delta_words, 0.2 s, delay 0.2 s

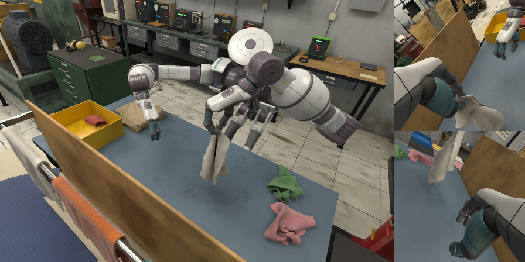R -178 636 796, 4 99 -9, 38 -10 -92, 49, tips 21 23 153, 30 93 155, 6 93 155. L 95 430 582, 0 100 1, 97 0 23, 0, tips 23 -50 152, 30 -70 155, 6 -66 153. Base. Camera 825, 3 61 79, 100 -5 0

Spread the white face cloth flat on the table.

R close 1t500500500i500499500m500499500 L right 0t502476490i499518493m500505497 B500500500
